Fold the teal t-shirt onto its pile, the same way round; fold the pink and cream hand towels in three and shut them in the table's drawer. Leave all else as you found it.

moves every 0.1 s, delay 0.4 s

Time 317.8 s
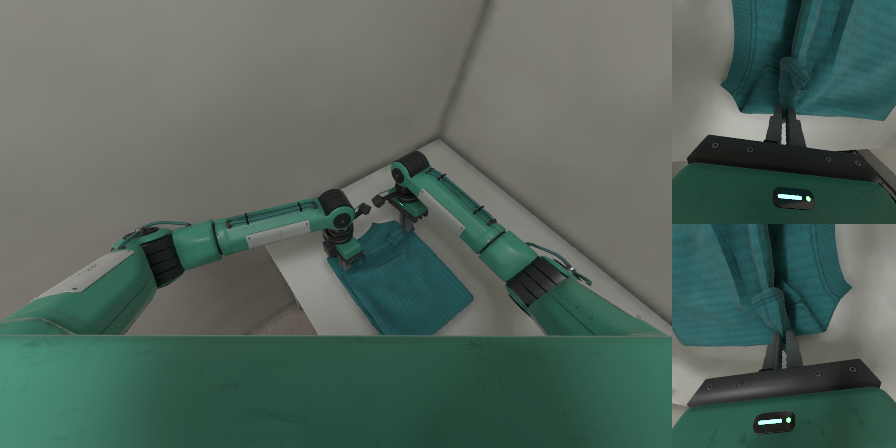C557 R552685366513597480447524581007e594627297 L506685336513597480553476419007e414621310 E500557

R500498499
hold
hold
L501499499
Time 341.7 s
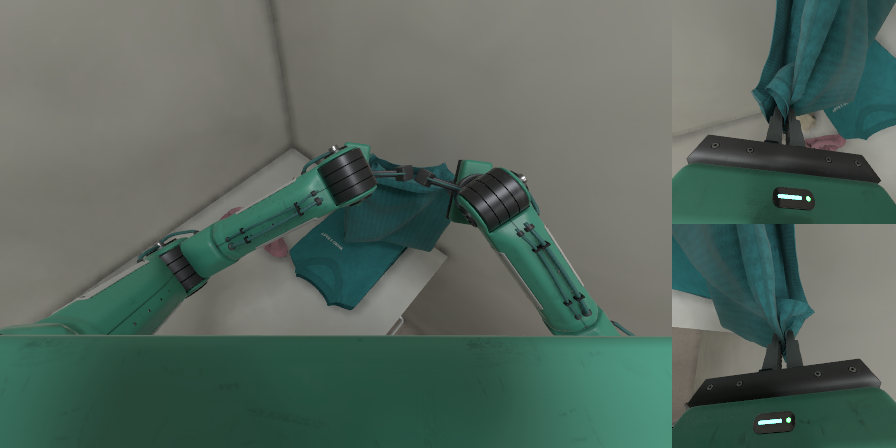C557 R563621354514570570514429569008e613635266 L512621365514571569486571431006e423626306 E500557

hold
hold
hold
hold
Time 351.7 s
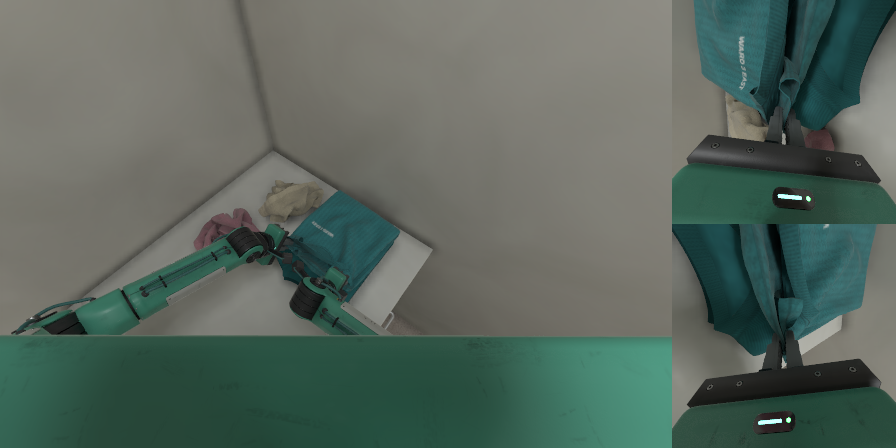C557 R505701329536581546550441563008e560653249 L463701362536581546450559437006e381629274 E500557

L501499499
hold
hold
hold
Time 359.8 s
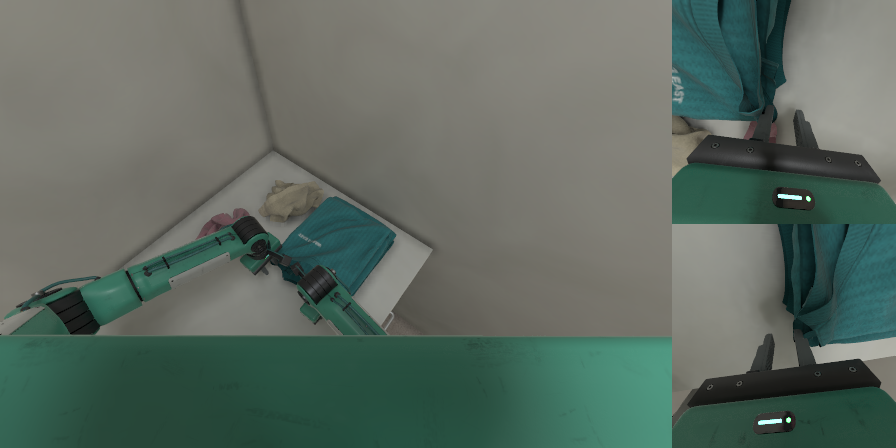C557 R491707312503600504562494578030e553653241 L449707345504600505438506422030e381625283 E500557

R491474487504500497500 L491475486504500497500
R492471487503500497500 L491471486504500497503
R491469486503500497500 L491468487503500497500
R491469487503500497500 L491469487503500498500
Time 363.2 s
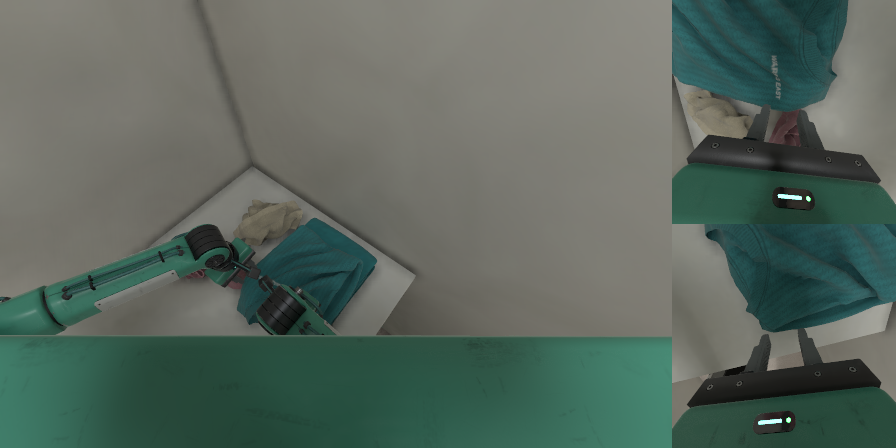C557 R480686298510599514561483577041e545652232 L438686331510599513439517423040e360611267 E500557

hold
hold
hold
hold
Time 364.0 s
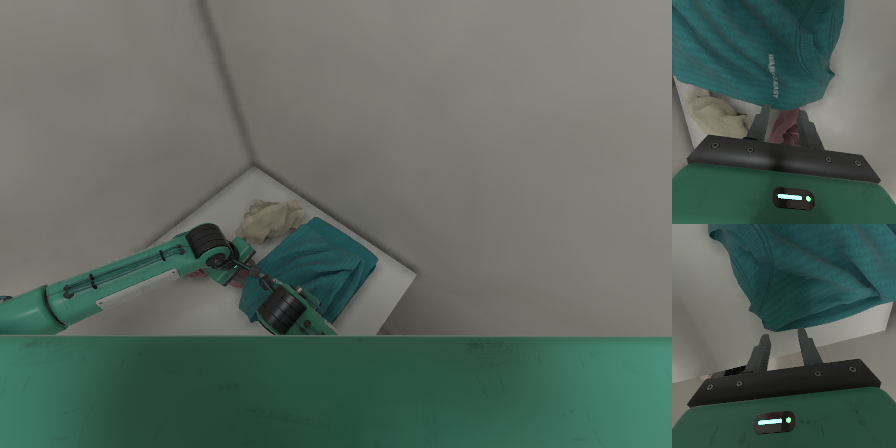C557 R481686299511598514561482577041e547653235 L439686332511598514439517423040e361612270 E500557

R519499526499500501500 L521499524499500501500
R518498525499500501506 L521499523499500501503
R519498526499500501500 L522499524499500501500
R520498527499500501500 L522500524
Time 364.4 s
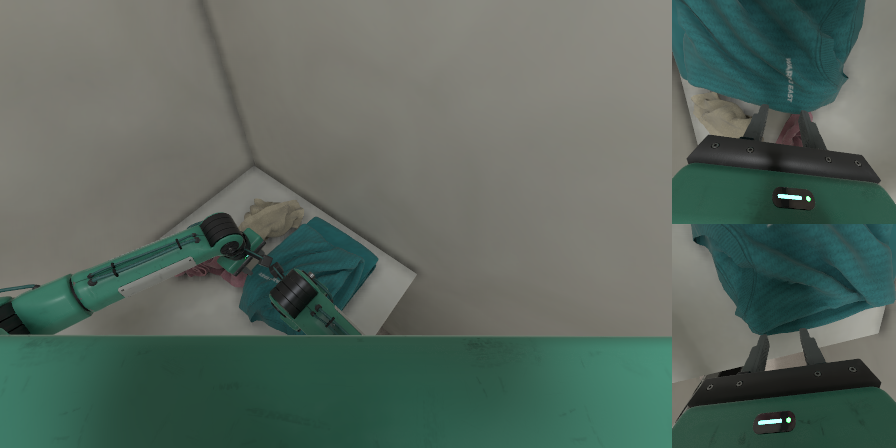C557 R486686306510599513562484577046e549653240 L444687339510599513438516423045e368616277 E500557

R520499527 L522500524499500501500
R519499527499500501505 L522500525499500501505
R519499526 L522499524
R519498526499500501503 L521499524499500501503
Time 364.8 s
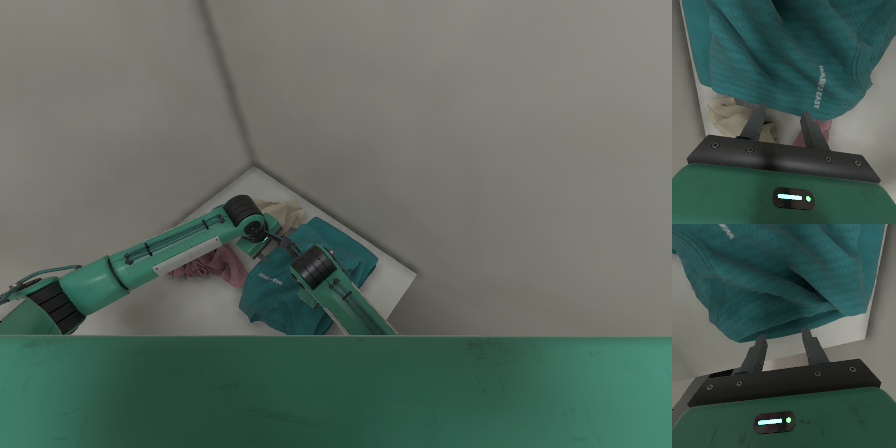C557 R495686319508599511562486577052e552653247 L454687351508599511438514423051e379620287 E500557

R519498526 L521499525
R519498527499500501500 L522500525500500501503
R519499527 L522500524500500501500
R518498525 L520499523499500501500
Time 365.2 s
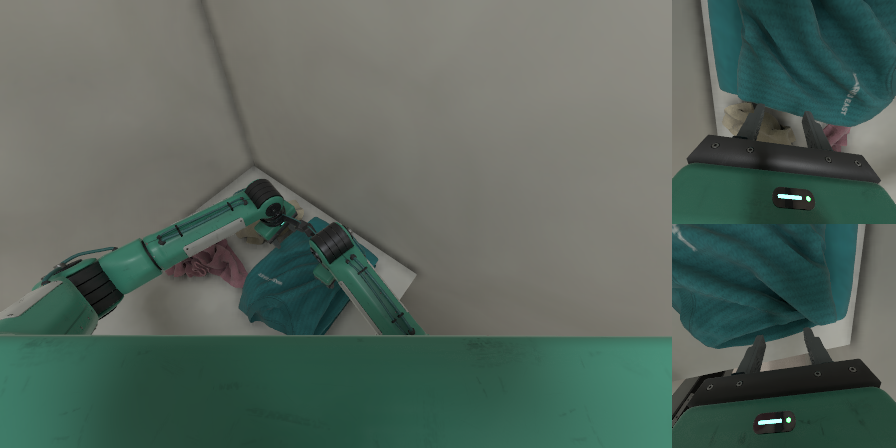C557 R502686331507599509562489578057e555652254 L463687362507599509438512422056e390622296 E500557

R511499514500500500500 L512499513
R504499503500500500503 L505498503
hold
R499498498500500500500
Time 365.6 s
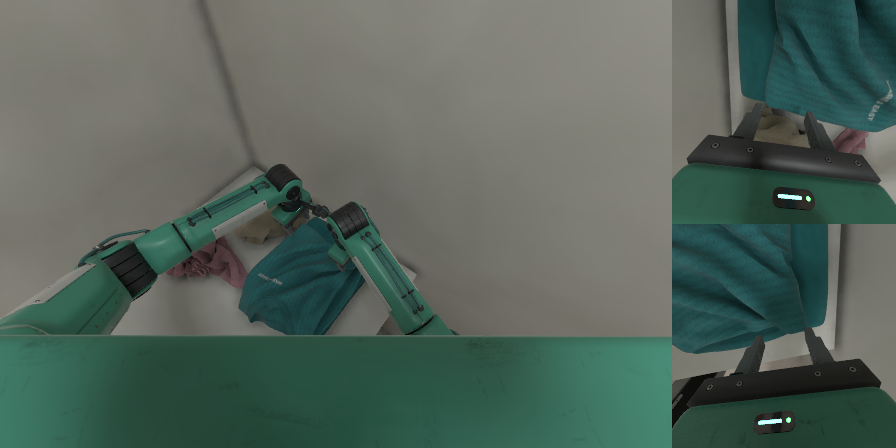C557 R510685343506600507562491578060e558651263 L473688373506600507438510422062e403621305 E500557

hold
hold
hold
hold
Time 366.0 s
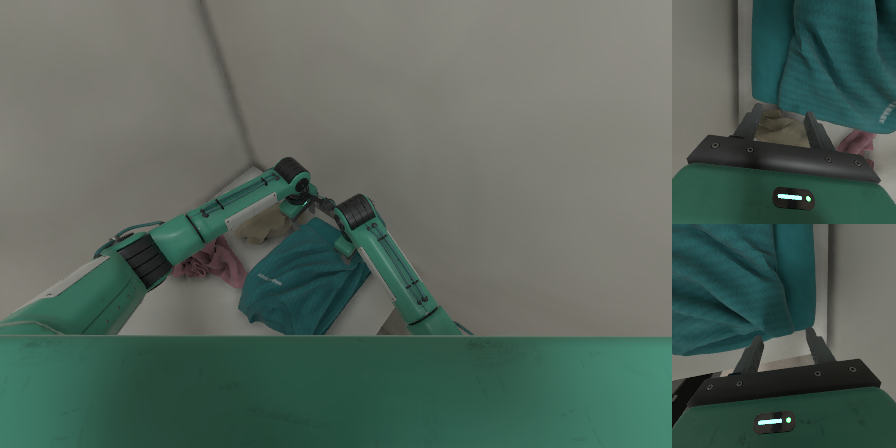C557 R513685347506600507562491578063e559650265 L476687376505600507438508422062e407621307 E500557

hold
hold
hold
R502510501499500501500 L502508501499500501500
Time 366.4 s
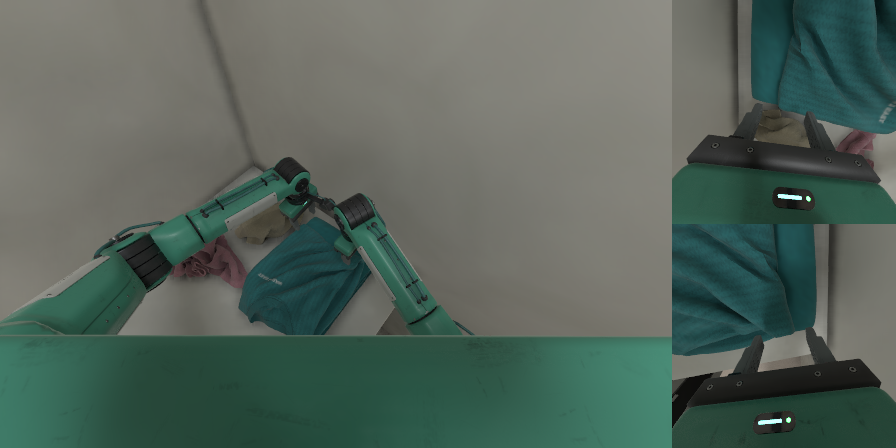C557 R513685347506600507562491578063e559650265 L476688377505600507438509422062e407621307 E500557

R504519504498500502500 L505517503498500502500
R506522505497500503500 L506520503497500503500
R505521504497500503500 L505519503497500503500
R503519502497500502500 L503517501497500502500
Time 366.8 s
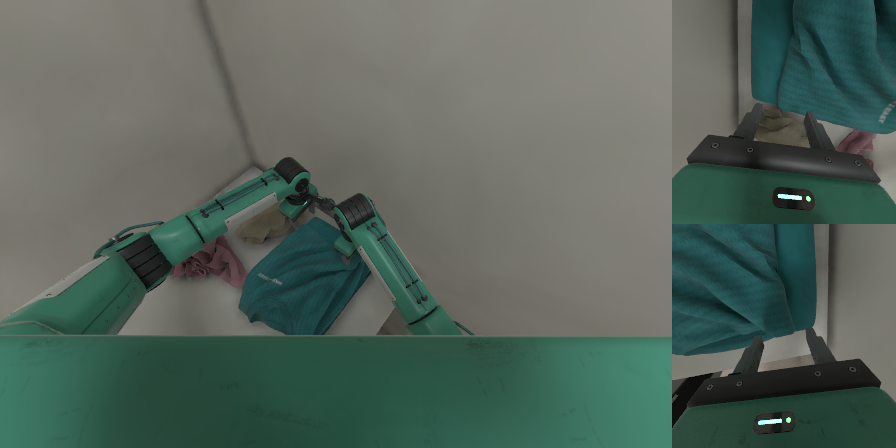C557 R513685347506600507562491578063e559650265 L476687377505600507438509422062e407621307 E500557

R501516500498500502500 L502515500498500502500
R500515499499500502500 L501513499
R501515499 L500513499
R501514499 L500513499
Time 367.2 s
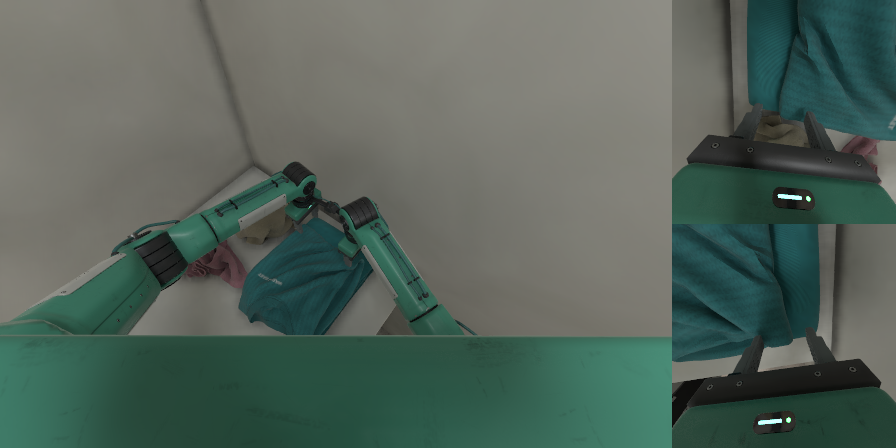C557 R515694349502600503562497578063e559650266 L477696378502600502438503422062e415622309 E500557

R500513499 L500511499
R500512499 L500511499
R500511499 L500510498
R500510499 L500509498
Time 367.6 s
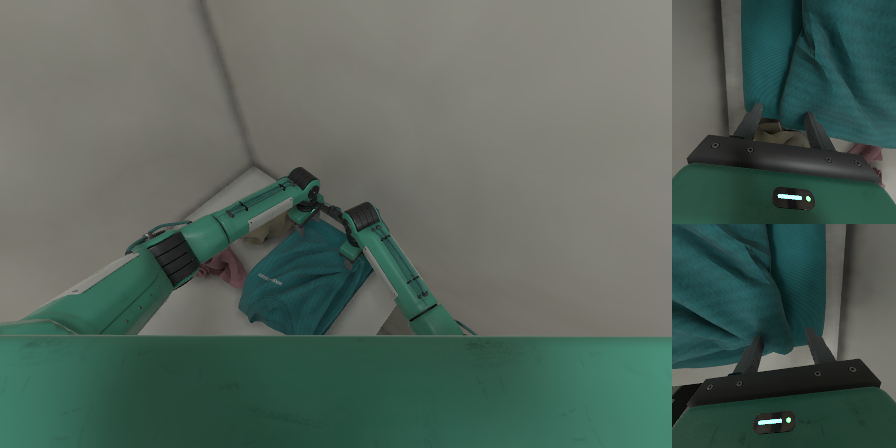C557 R515702349500600500562500578063e559650266 L478703379500600500438500422062e420623310 E500557

R500508499 L500508499500500500500
R500505499 L500505499
hold
L500500499
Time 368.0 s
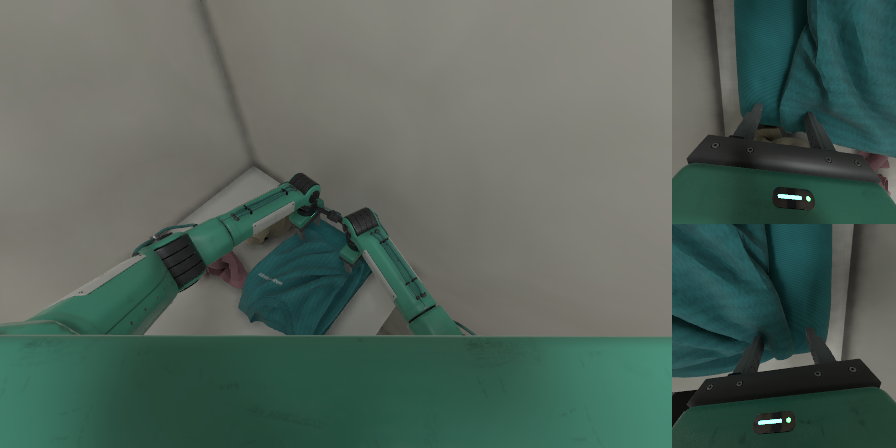C557 R515707349500600500562500578063e559650266 L478708379500600500438500422062e422624309 E500557

hold
hold
hold
R499500497500500500491 L498499497500500500491
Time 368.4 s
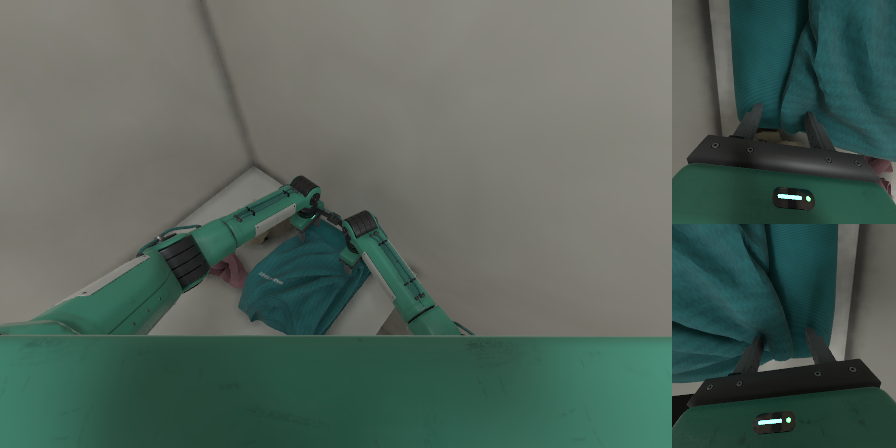C557 R515710349500600500562500578063e559650266 L478710379500600500438500422062e424624309 E500557

R497500495500500500483 L497500494500500500484
R496500494 L496500493
R496500494500500499492 L497500494500500500491
R497500494 L497500495
R498500495500500500490 L497500496500500500490
R498501496500500500490 L497499496501500500490
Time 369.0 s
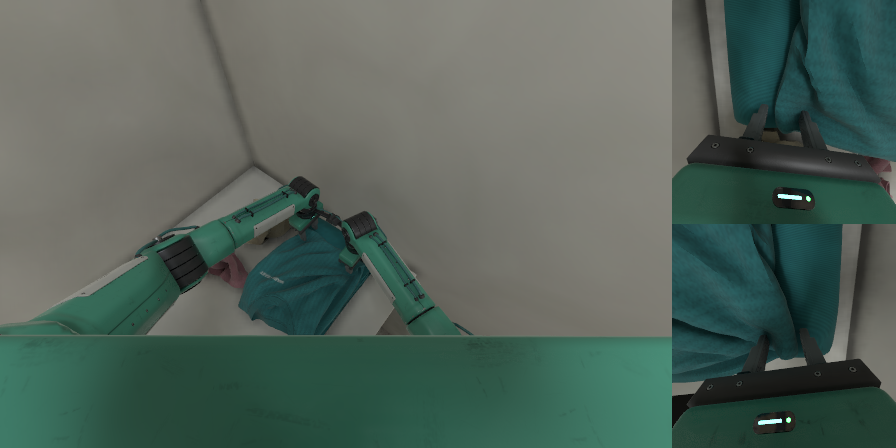C557 R514710348499600500562500578046e558650266 L477710378500600500438500422046e422625308 E500557

R498501496500500500492 L498499496501500500492
R498500496 L499500496500500500500
L499500497
hold
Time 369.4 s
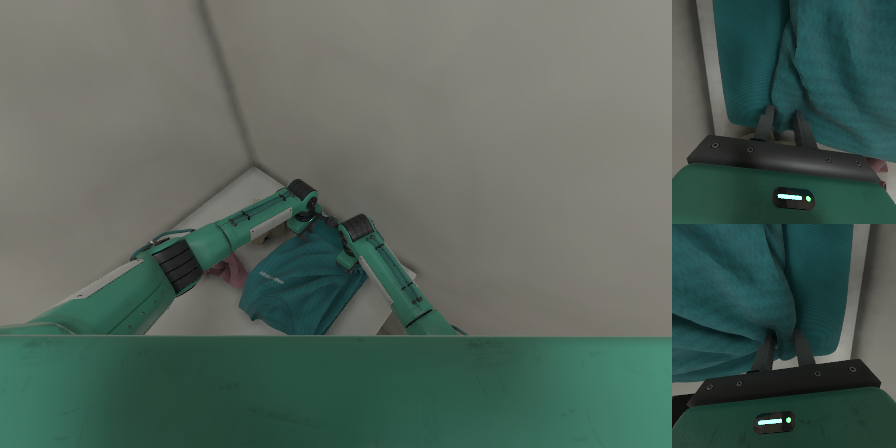C557 R513710346500600500562500578028e558650264 L476711376500600500438500422028e420625307 E500557

hold
R500500499500500500490 L500499499500500500491
R500500498500500500490
R500499498500500500494 L500500499500500500494
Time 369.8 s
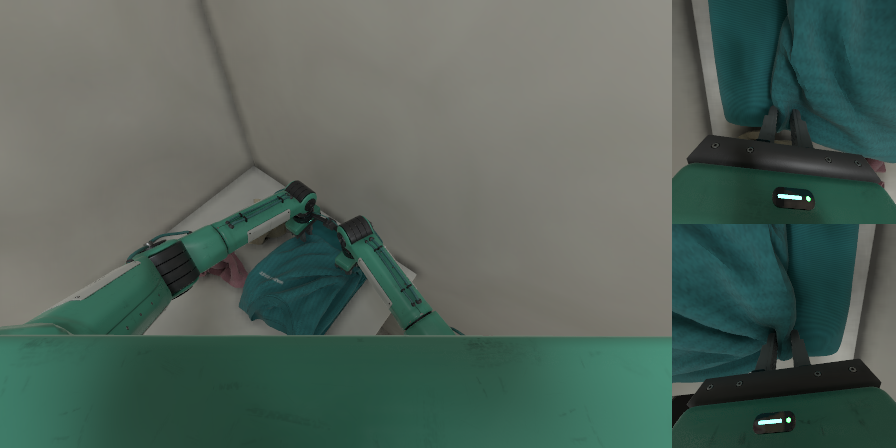C557 R512710345500600500562500578021e558651264 L475711375500600500438500422020e419626306 E500557

R500499499500500500494 L500500499500500500494
hold
R500500499
hold
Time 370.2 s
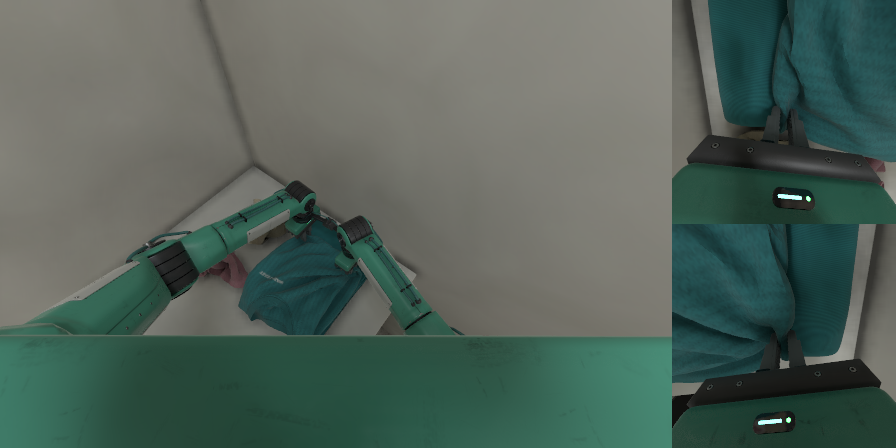C557 R512710345500600500562500578012e557651264 L475711375500600500438500422012e418626306 E500557

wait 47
R503490499503500499500 L501490500502500498500
R506481498505500497500 L501480501504500497500
R507478498505500496500 L501478503505500496500
R507480499505500496500 L503480504505500496500
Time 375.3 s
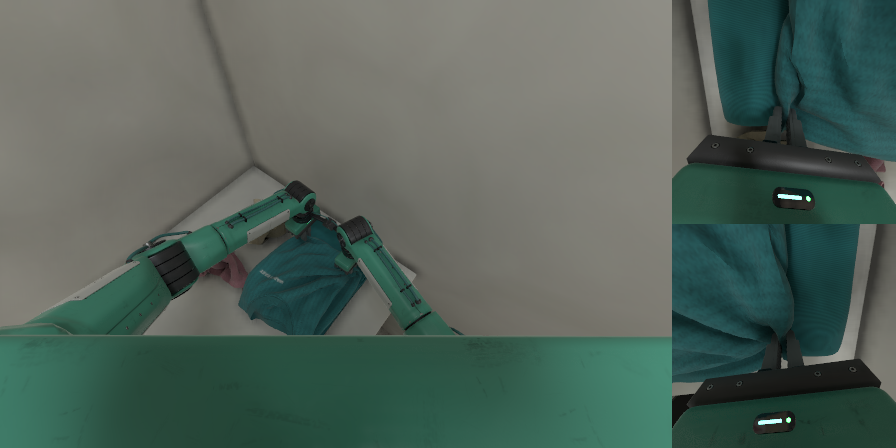C557 R512710345500600500562500578009e557651264 L475711375500600500438500422008e418626306 E500557

R507485501505501496500 L503485505505500496500
R508491502504501496500 L504490506505500496500
R509495502504500496500 L504495507505500496500
R509498503505500496500 L506497508505500497500
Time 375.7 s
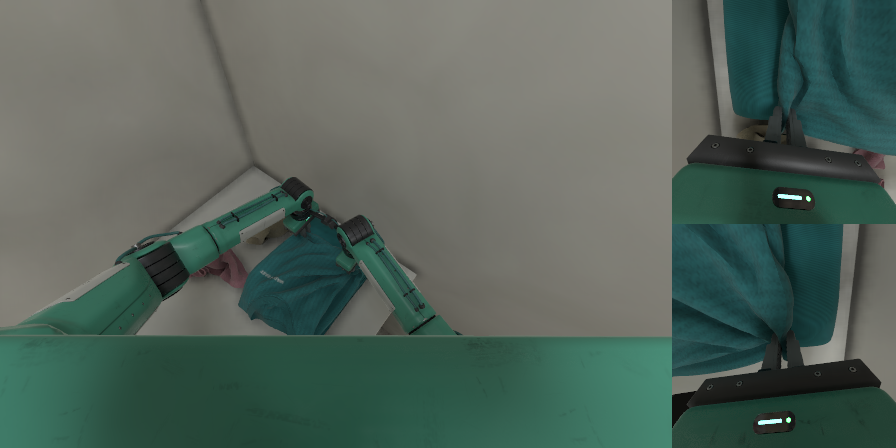C557 R514704345504600505562494578009e560651261 L475705375504600504438506422008e413625305 E500557

R511499505505500496500 L507498510505500497500
R512499506504500497500 L509499512505499496500
R513500508504500497500 L510499514505499496500
R513501508505500496500 L510500515505500497500
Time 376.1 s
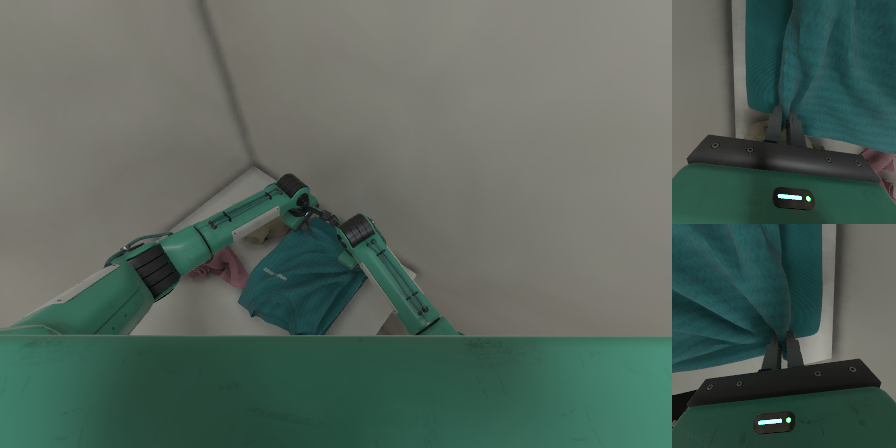C557 R517699346509599512562485577009e562651260 L477700378510599512438515423008e410625304 E500557

R512500507505500496500 L509500514505500497500
R511500506504500497500 L508500512505500497500
R509500505504500497500 L506500509505500497500
R507501504504500496500 L505500507504500497500
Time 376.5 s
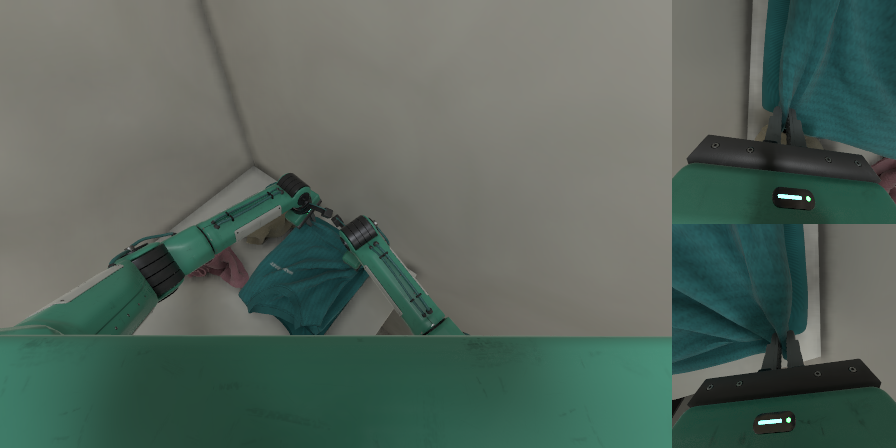C557 R522699349514597518561477576009e565651261 L480700383515597518440524424008e412625305 E500557

R505503503503500497500 L503502504503500498500
R503505501 L501504503
R502508500 L500508501
R502510499 L500510501
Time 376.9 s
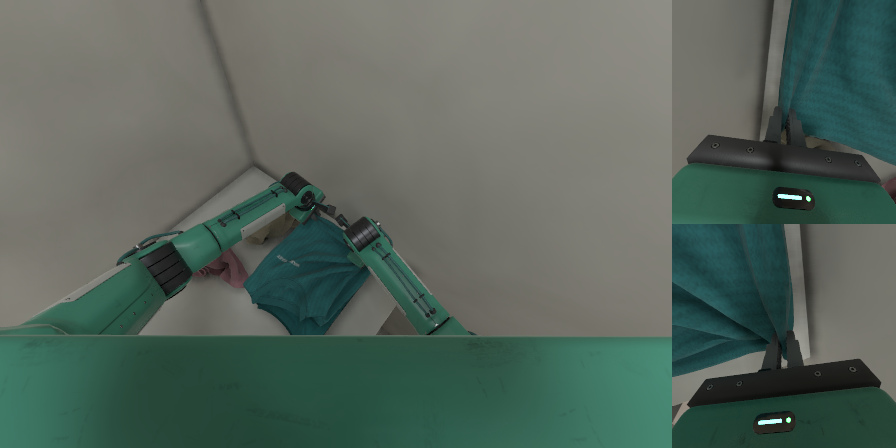C557 R526700352519595525559469574009e567651261 L484701389519595525441531426008e415626305 E500557

R502513499 L500512500
R501513499 L499512500
R501508498 L499508499
L499502499
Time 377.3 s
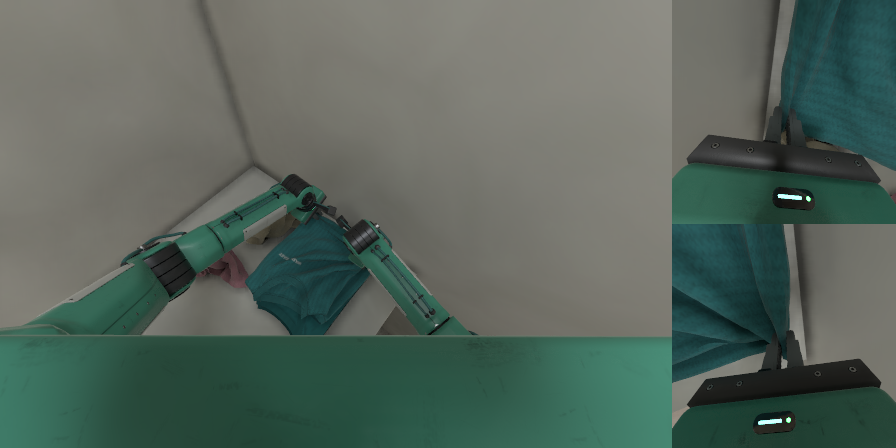C557 R527702354521594527558465573009e568651261 L485703391521594527441534427008e417626305 E500557

hold
hold
hold
hold
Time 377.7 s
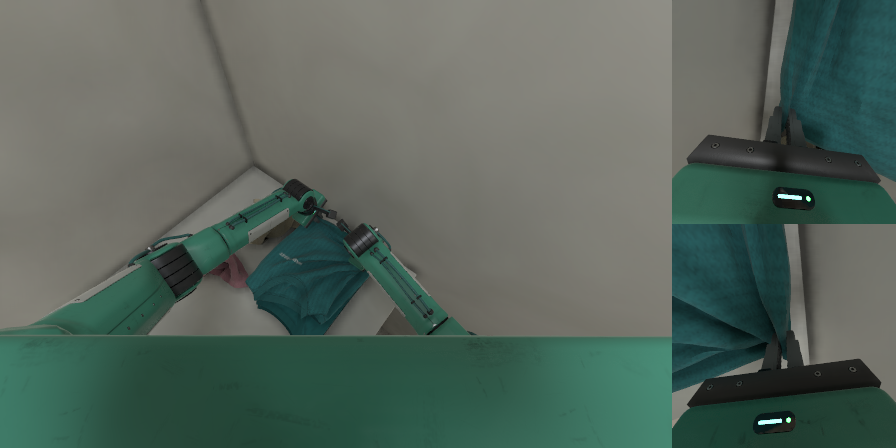C557 R527707354521594527559465573009e568651261 L485708391521594527441534427008e420627305 E500557

R500501498497500502500 L498500499498500502500
R500501498495500504500 L498501498496500504500
R501501498495500504500 L499500498495500505500
R501501498495500504509 L498500498495500505510
R501500499496500502500 L499500498496500503500
R501499499498500501525 L499499499499499501524
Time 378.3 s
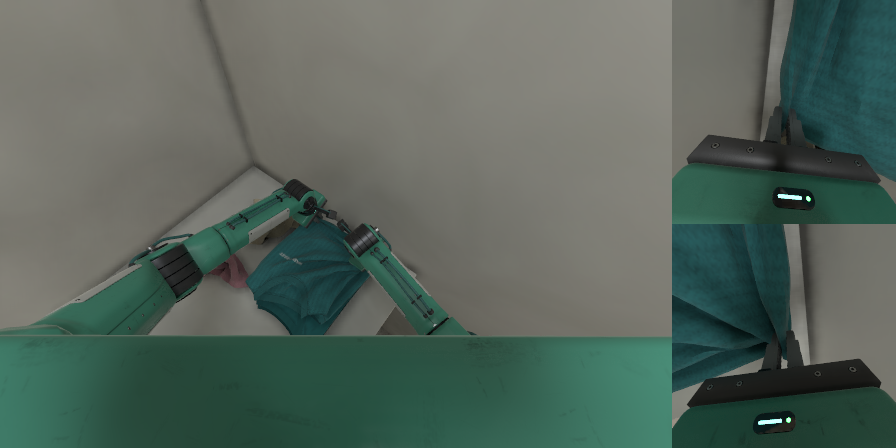C557 R528707354520594526559467574009e568651262 L485708391521594526441533426008e421627306 E500557

hold
R500497499 L500497499500500500500
R500493499 L500493499
R500488499 L500488499
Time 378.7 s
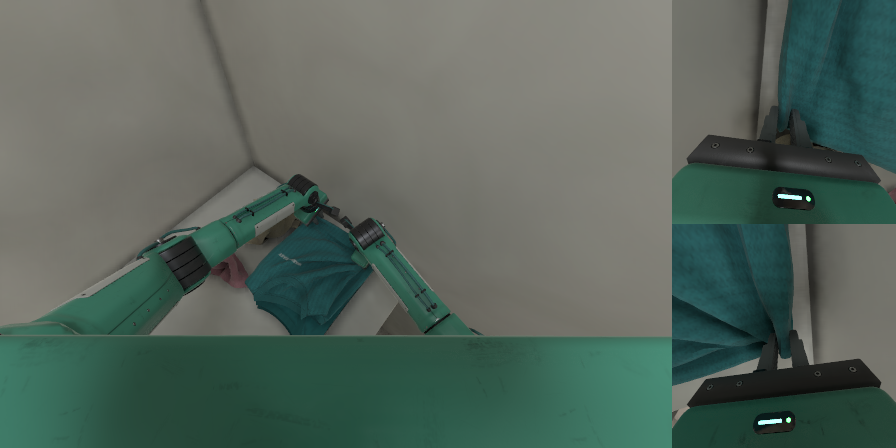C557 R528708354515597520560475576018e567651263 L485708390515597519439524424018e424625308 E500557

R500482499 L499483498
R499477498 L499477498
R499473498 L499473497
R498472497 L499472497
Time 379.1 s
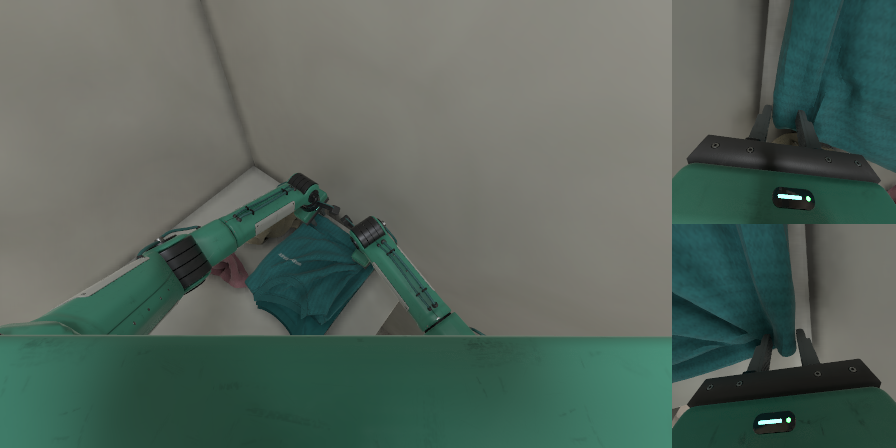C557 R528706354515597519560476576036e568651263 L485707391515597519440524424036e424625309 E500557

R498475497 L499473497
R498479497 L498476497
R496483494 L497479495
R493485490499500500500 L494481492499500501500
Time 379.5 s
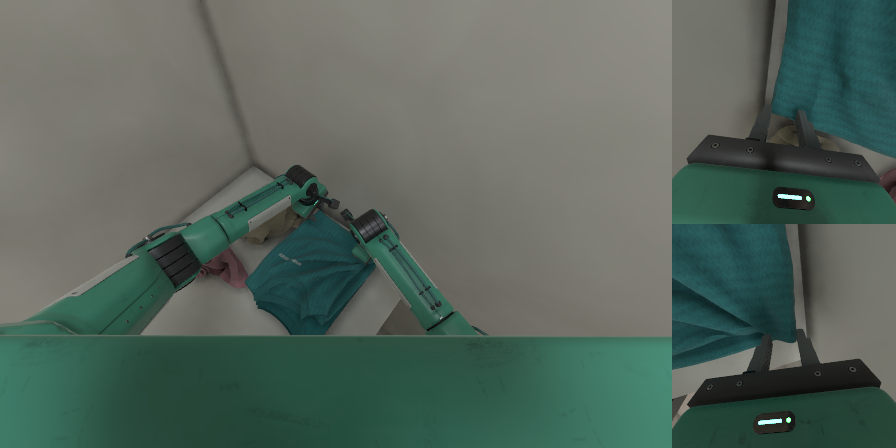C557 R528697353515597519560476576036e568650263 L485698390515597519440524424036e419623309 E500557

R489487485 L490483488
R485488480 L488484484
R481489474499500501500 L484485480e476496493
R478489470 L481485477499500501500
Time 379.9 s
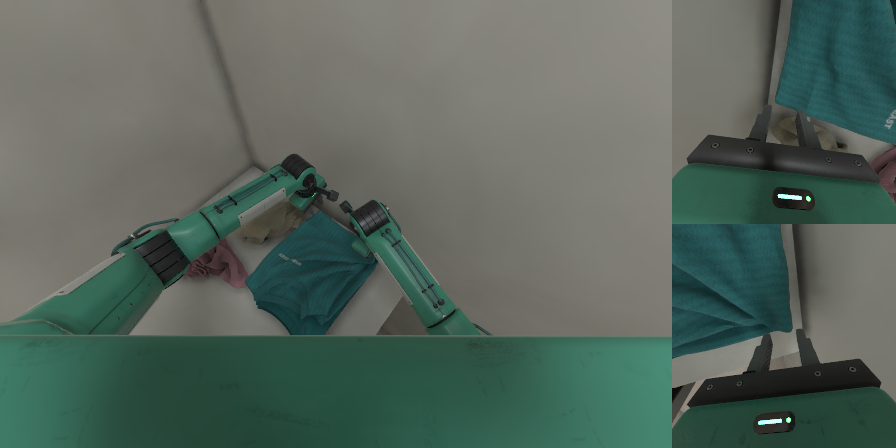C557 R526688352515597519560476576036e568650264 L484688389515597519440524424036e414621309 E500557

R475491467 L479486474
R473492464499500500500 L478487472
R471493462 L476488471499500500500
R471495463499500501500 L477490472
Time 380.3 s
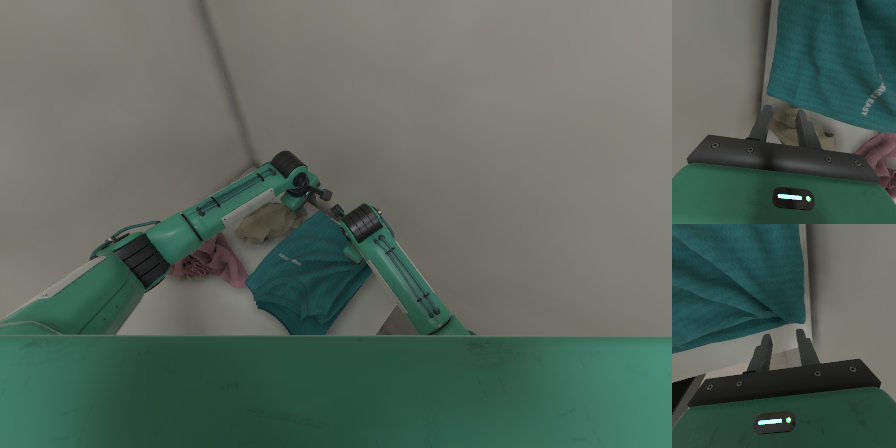C557 R520683344514597518560477576036e565651260 L478681383514597519439523424036e404620307 E500557

R482497476 L486494481499500501500
L496497493
R502500500
hold
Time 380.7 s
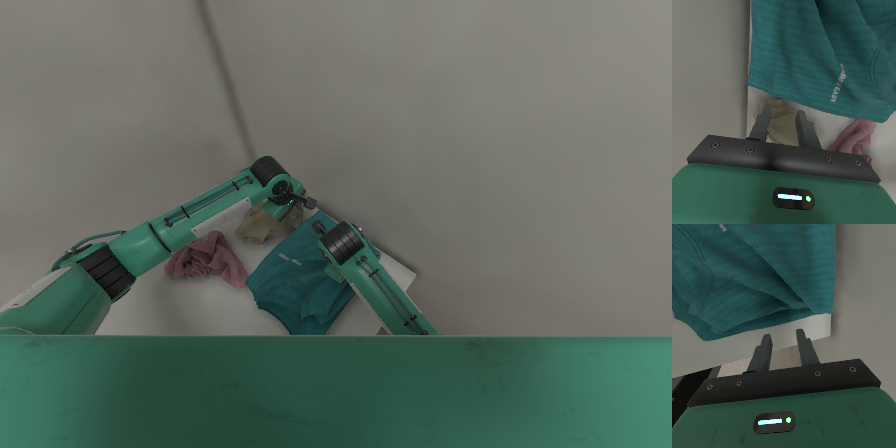C557 R508679329513598517561478577036e560653252 L469675371513598518439522424036e391619300 E500557

hold
hold
R500499497 L499499497
hold
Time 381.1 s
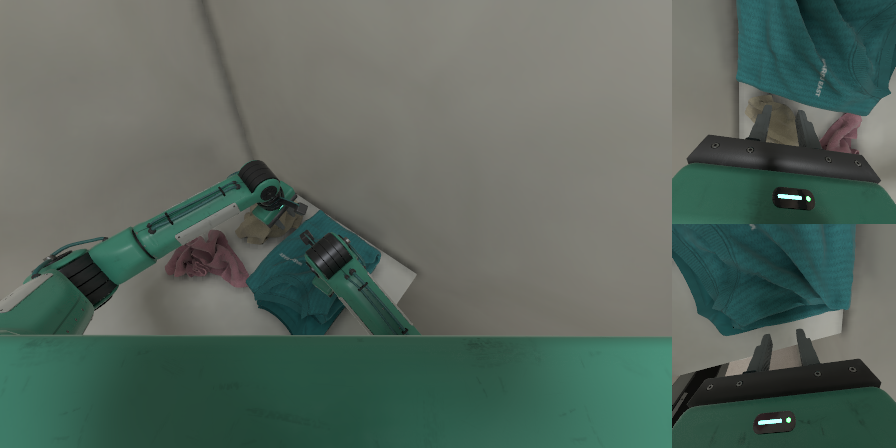C557 R503679324513598516561479577036e557653250 L465674367513598517439521423036e387618298 E500557

hold
L501499499
R501499499
hold
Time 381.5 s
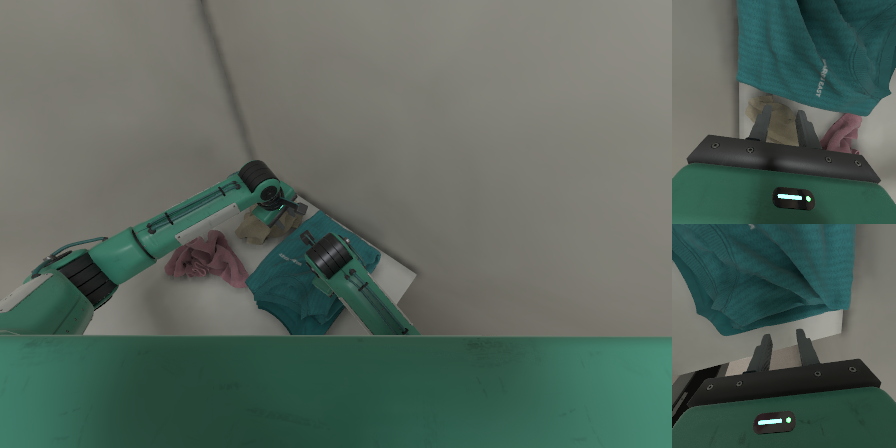C557 R503679323513598516561479577036e557653249 L465674367513598517439521423036e387618297 E500557

R494501492503500498500
R484505480507500495500
R478508473509501493500
R477508472510500492500
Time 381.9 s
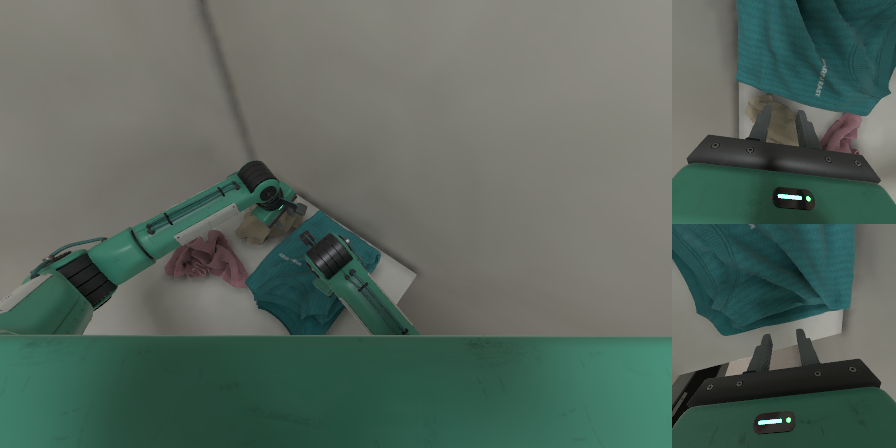C557 R503679323513598516561479577036e557653249 L464674367513598517439521423036e387618297 E500557

R478509474510500492503
R481510477510500493500
R484510480510500493500
R487510483510500492500
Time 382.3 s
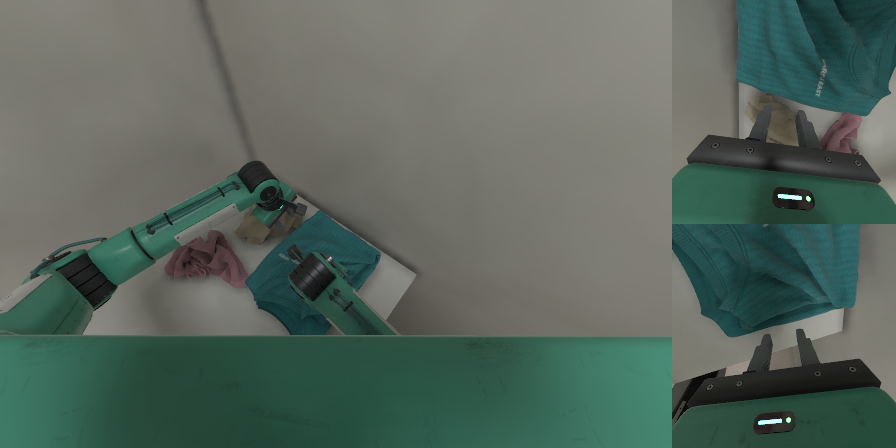C557 R497681316519595524559469574036e555653245 L464674367513598517439521423036e387618297 E500557

R490510487510500492500e489500491
R494510491510500493500e488499486
R497511494509500493500e491499488
R499511497508500494500e494499496
